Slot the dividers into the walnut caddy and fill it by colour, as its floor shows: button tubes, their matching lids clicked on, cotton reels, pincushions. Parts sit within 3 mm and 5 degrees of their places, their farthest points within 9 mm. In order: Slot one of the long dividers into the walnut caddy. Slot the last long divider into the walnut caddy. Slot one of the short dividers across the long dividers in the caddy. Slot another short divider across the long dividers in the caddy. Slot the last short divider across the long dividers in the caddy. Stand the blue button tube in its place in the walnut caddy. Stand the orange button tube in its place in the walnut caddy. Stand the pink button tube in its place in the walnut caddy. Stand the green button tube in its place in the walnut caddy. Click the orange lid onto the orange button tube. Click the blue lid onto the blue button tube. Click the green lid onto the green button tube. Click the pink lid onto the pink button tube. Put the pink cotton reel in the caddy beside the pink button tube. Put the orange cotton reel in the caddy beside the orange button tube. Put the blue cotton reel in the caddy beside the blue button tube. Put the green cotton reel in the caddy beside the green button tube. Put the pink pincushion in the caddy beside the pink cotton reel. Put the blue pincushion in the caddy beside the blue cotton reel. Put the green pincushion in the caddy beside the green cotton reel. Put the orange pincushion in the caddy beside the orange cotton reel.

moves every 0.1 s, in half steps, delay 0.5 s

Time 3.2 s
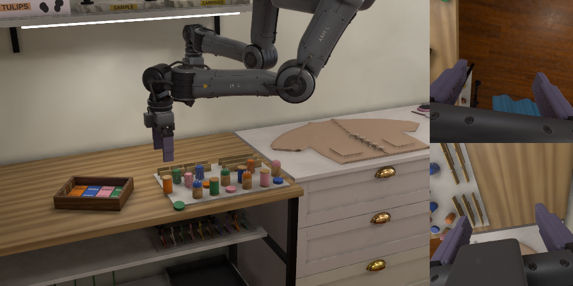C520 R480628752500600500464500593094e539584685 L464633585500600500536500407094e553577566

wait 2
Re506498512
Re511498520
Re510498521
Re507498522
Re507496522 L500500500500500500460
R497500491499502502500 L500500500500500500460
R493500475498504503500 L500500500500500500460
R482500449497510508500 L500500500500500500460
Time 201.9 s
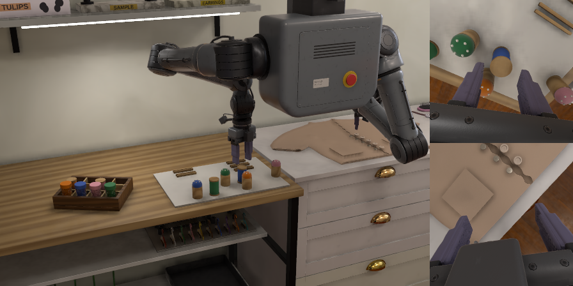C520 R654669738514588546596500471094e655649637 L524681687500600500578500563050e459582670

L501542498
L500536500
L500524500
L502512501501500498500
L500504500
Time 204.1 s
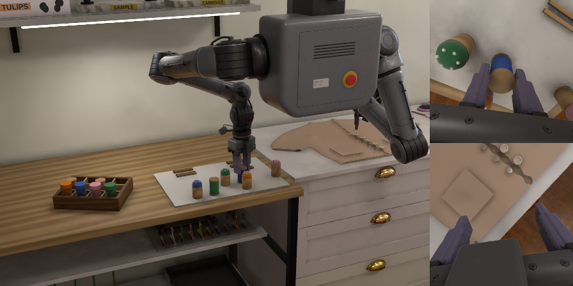C520 R654669738514588546596500471094e655649637 L524691687500600500578500563035e460589669

L427438486e448424452
L408462482e436452427
L398484478
L394494478
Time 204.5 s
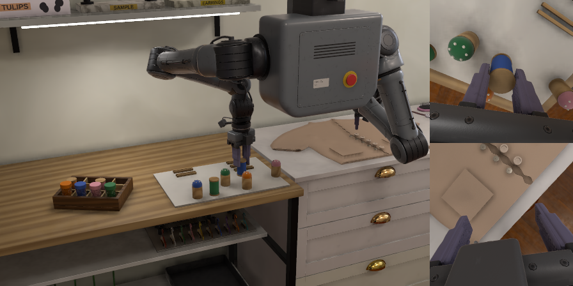C520 R654669738514588546596500471094e655650637 L523681687500600500578500563035e459585669

L394496478
L394496480
L394498480
L396496479
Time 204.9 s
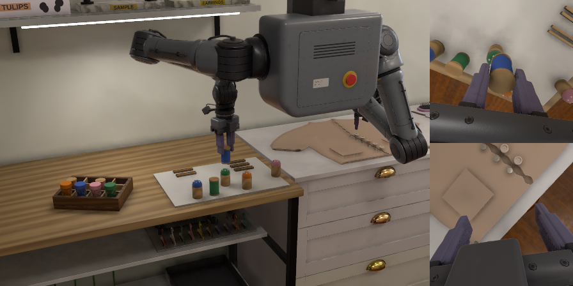C520 R654669738514588546596500471094e655650637 L506670684500600500578500563035e448569659

L394496478
L393496479
L393496479
L396496479
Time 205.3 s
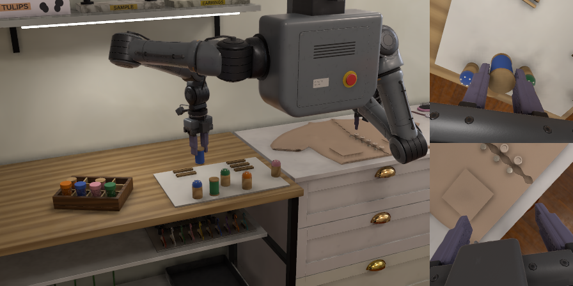C520 R654669738514588546596500471094e655649637 L482669679501600500578500563035e435568637

L396496479
L394496480
L394496480
L394496480
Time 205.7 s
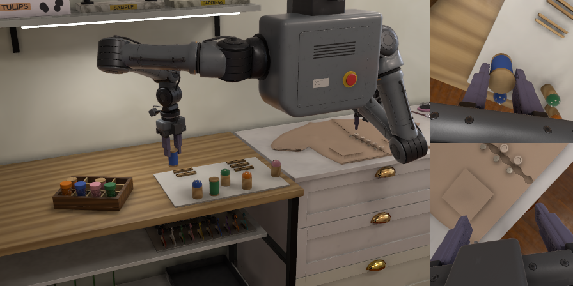C520 R654669738514588546596500471094e655649637 L459668675501600500578499563035e430568617

L396496479e504494488
L396496479
L393494479
L393496479
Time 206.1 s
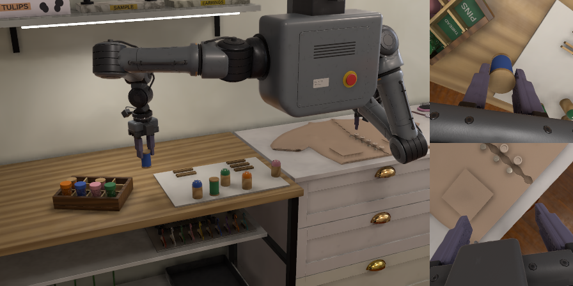C520 R654669738514588546596500471094e655649637 L435667671501600500578499563035e429569605

L397496480
L408498482
L423504485
L452514491
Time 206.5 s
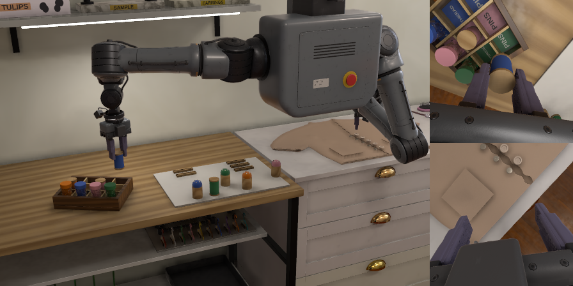C520 R654669738514588546596500471094e656650637 L412666667501600500578499563035e429568601

L478522497
L494516498
hold
hold
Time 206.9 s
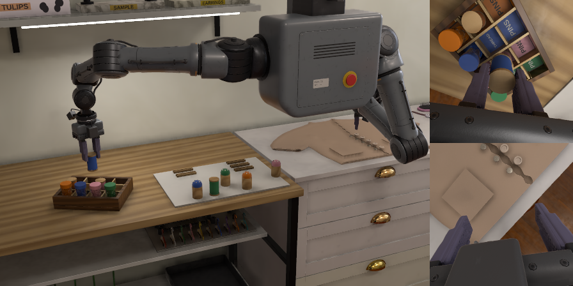C520 R654669738514588546596500471094e656649637 L390666662501600500578499563035e429569606

hold
L500500500
hold
hold
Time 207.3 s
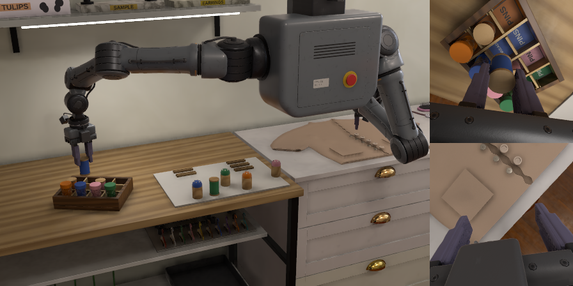C520 R654669738514588546596500471094e656649637 L385669662500600500578500563035e429570610

L500510500
L500522500
L500538500
L500550500
L500556500
L500556500
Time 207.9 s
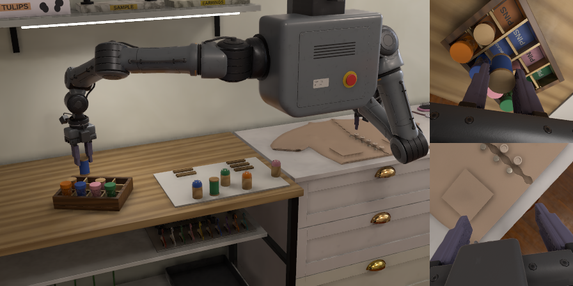C520 R654669738514588546596500471094e656649637 L385669662500600500578500563035e429570610

L500544500
L500532500
L500522500
L500516500500500500510
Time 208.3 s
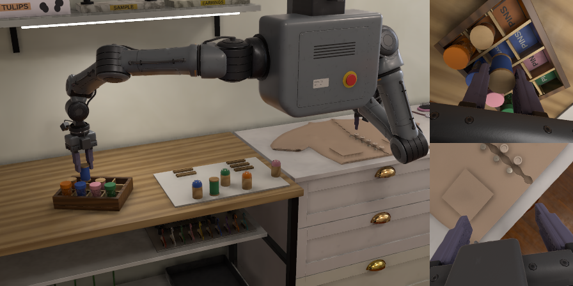C520 R654669738514588546596500471094e656649637 L385677662500600500578500563035e430574613

L500510500
hold
hold
hold
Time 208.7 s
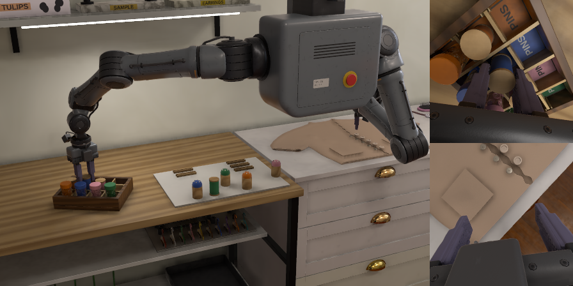C520 R654669738514588546596500471094e656649637 L385687662500600500578500563035e430578617

hold
hold
hold
L500486500
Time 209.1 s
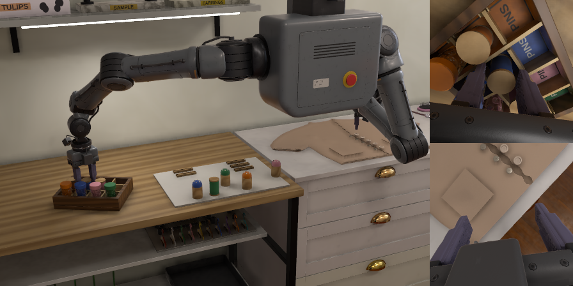C520 R654669738514588546596500471094e656649637 L385689662500600500578500563045e430580618

L500468500
L501444498
L508428498500500500505
L530436502500498500500
L558458501500496500500
L585484500500492500500
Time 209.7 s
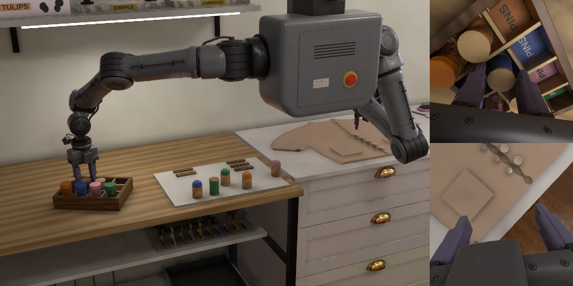C520 R654669738514588546596500471094e656650637 L385687662500600500578500563045e430579617

L601500502498490499500
L608504502498488499500
L608504502501486498500
L607504501501484498500
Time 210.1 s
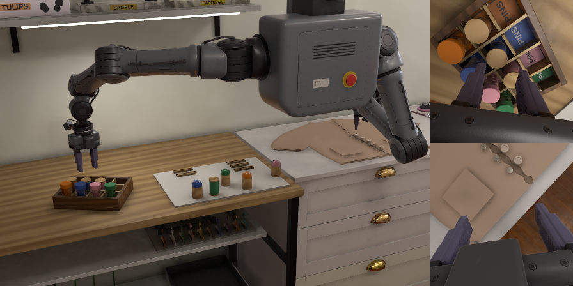C520 R654669738514588546596500471094e655650637 L390674662500600500577500563045e429573609

L608506502498484499500
L607506504500484500500
L607504504501484498500e497498508
L607504501499484497500e497496518
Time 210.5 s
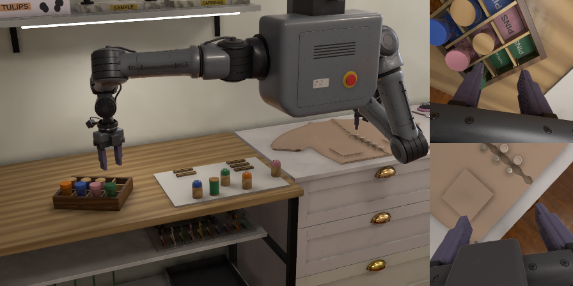C520 R654669738514588546596500471094e656649637 L412673662499600500572501570050e429572599

L605504502500484500500e497502529
L607506501500482500500e497504539
L608504502499482497500
L607504504499484497500
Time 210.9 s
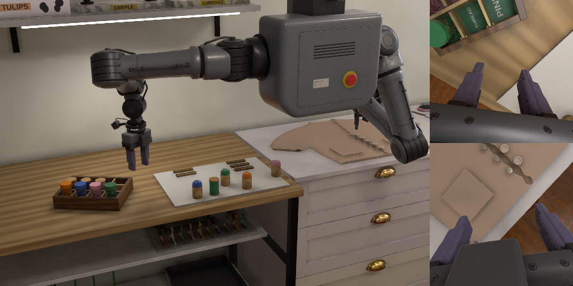C520 R654669738514588546596500471094e656649637 L436674662499600500563500578050e430573596

L605504502500486500500
L607504501500486500500
L605504502500486500500e513514597
L594506502500488500500e520514597
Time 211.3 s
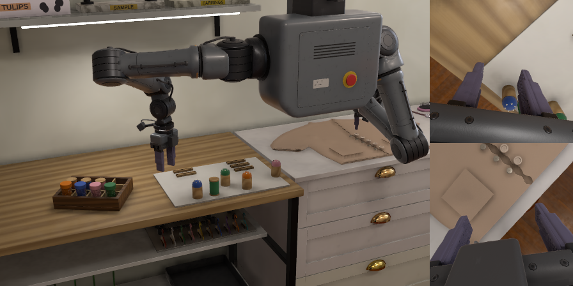C520 R654669738514588546596500470094e656650637 L460675662500600500552500585050e429573602

L578510503499490497500e525514583
L550518501499494497500e518518551
L522522500
L506516499500498500500
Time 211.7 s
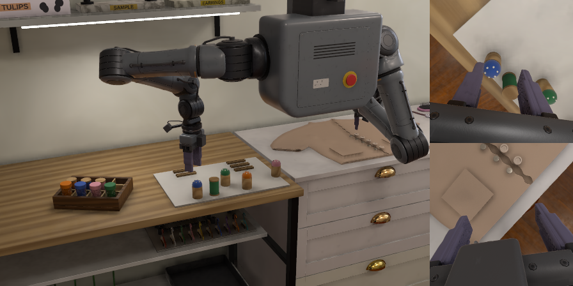C520 R654669738514588546596500470094e656649637 L483676662500600500543500591050e430576618

hold
hold
hold
hold
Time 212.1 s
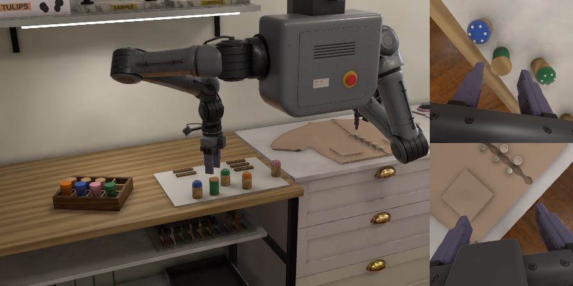C520 R654668738514588546596500471094e656649637 L498679662500600500537500593050e435579636

L500510500
L498524499
L501536498
L500542500
L500536500
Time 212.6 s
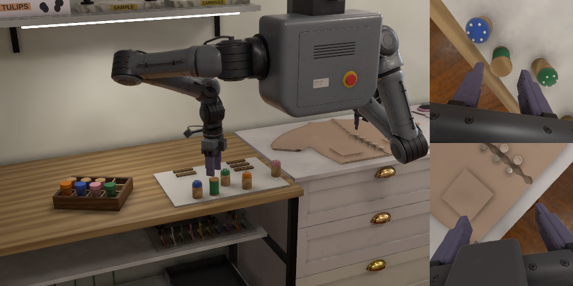C520 R654669738514588546596500471094e655649637 L498680662500600500536500593050e436581637

L500524500
L500512500
hold
hold
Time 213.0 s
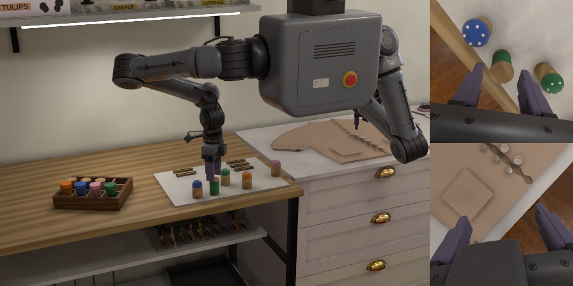C520 R654669738514588546596500471094e655649637 L498686662500600500536500593050e436584637

L500500500500500500482
hold
hold
hold
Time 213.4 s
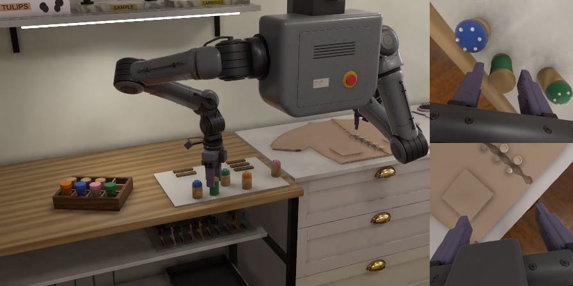C520 R654669738514588546596500471094e655649637 L498691662500600500536500593050e437587637

hold
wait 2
L500500500500500500497
L500500500500500500497
L500500500500500500497
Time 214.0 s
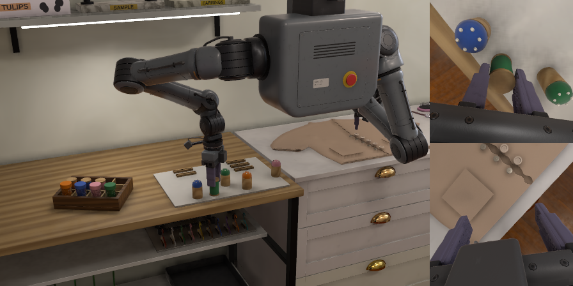C520 R654669738514588546596500471094e655649637 L498691662500600500536500593035e437587637

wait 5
L500486500
L500470500
L496446499
L486426500e489452485
L461424497500504500500e481440457
L436434497500508500500e476448425
L416456495498510499500
L402478493497514501500
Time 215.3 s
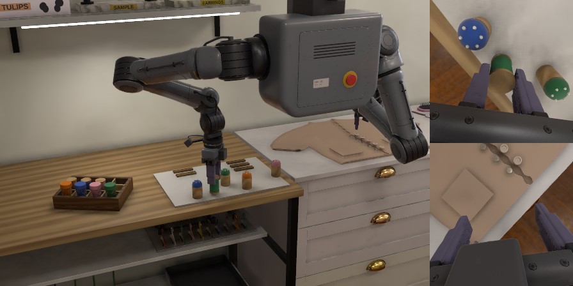C520 R654669738514588546596500471094e655649637 L498688662500600500537500593035e436586636

L399490495499518502500
L397494497502518501500
L397494494502520501500
L397494494500522500500
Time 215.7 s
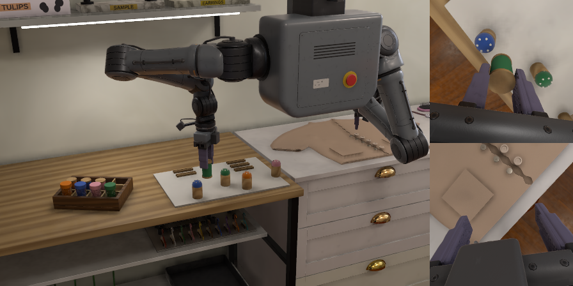C520 R654668738514588546596500471094e655650637 L490672661500600501539499592035e432575626

L396494496500522500500
L397494494500522500500
L397494494501522503500
L399494495501520503500
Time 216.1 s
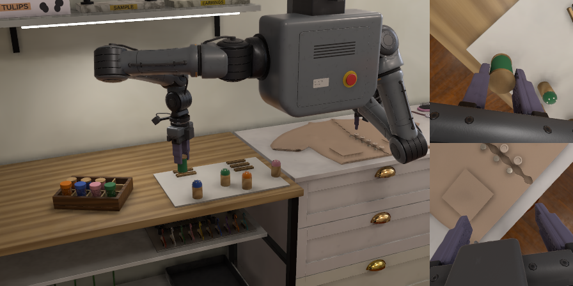C520 R654668738514588546596500471094e655649637 L468669661500600500550500587035e429572605

L399494495500518500500
L399494495500518500500
L410496496501516503500
L429502497499512502500
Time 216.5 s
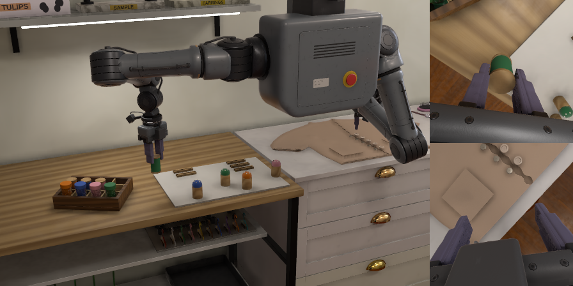C520 R654669738514588546596500471094e655649637 L445667660501600500564500577035e430572593

L458514498500506500500e496496512
L481520499500504500500e499496509
L496514499
hold
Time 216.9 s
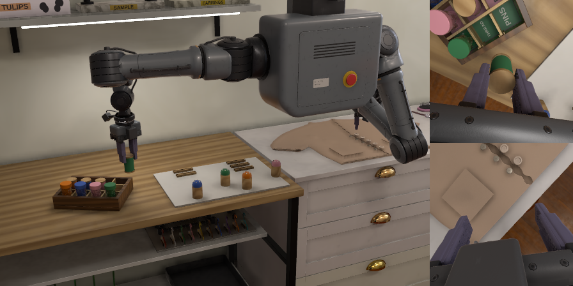C520 R654669738514588546596500471094e655649637 L422666659501600500574499567035e430572591

L500500500
hold
hold
hold
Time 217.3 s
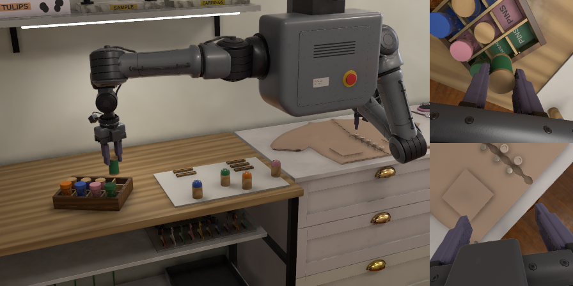C520 R654669738514588546596500471094e655649637 L411668659501600500578500562035e430571594

L502510501
L502522501
L501538498
L500550500502500501500
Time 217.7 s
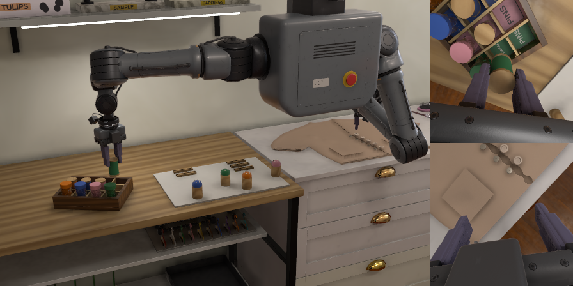C520 R654669738514588546596500471094e655649637 L411669659500600500578500562035e430572594

L500556500
L500554500
L502546501
L500534500
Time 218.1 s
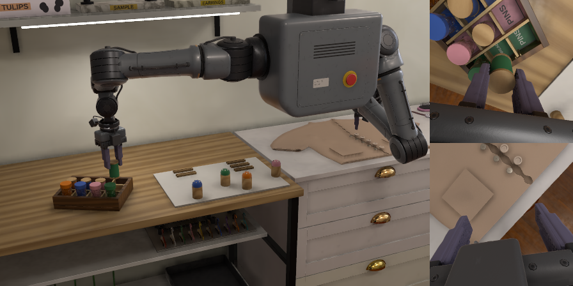C520 R654669738514588546596500471094e655649637 L412672659501600500578500562035e430572595

L500522500
L500516500500500500510
L500510500
hold
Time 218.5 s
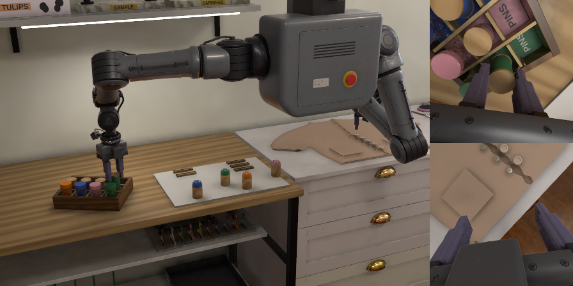C520 R654669738514588546596500471094e655649637 L412684659500600500578500562035e430575599

hold
hold
hold
hold
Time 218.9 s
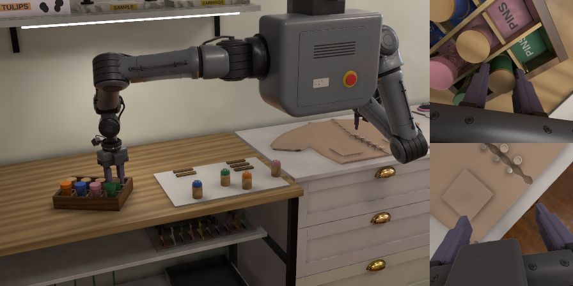C520 R654669738514588546596500471094e655649637 L412689659500600500578500562035e430577601

hold
L500486500
L500468500
L500442500
L508426503500500500505
L530436509
L558460518500498500500
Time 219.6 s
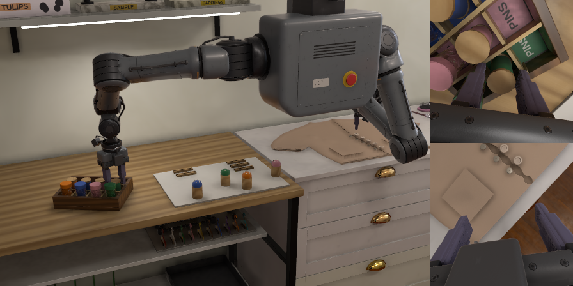C520 R654669738514588546596500471094e655649637 L412689659500600500578500562045e430577601

L585484525498496499500e496492512
L599498530498496499500e496492524
L602504532500496500500e496496534
L603504530500496500500
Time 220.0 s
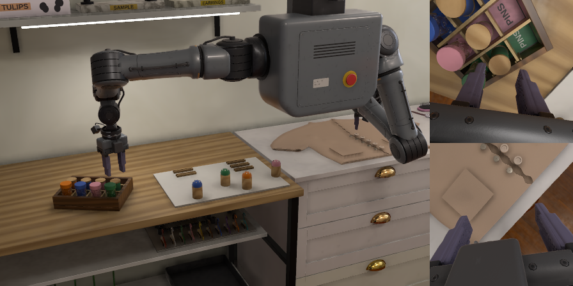C520 R654669738514588546596500471094e655649637 L413676659500600501578500562045e430574596

L605504531500494500500
L603504530498494499500
L602504532499494497500
L605504531501494498500e505500577
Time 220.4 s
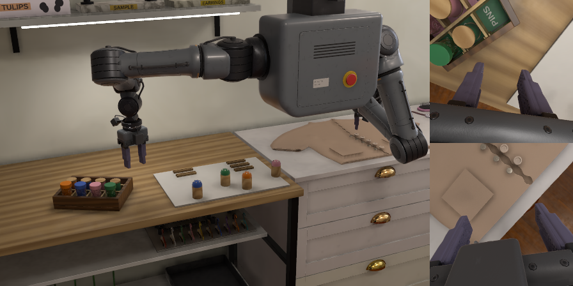C520 R654669738514588546596500471094e655649637 L432673664500600500577500564050e430572598

L605504531500494500500
L602502532500494500500
L602504532500494500500
L603504530500494500500
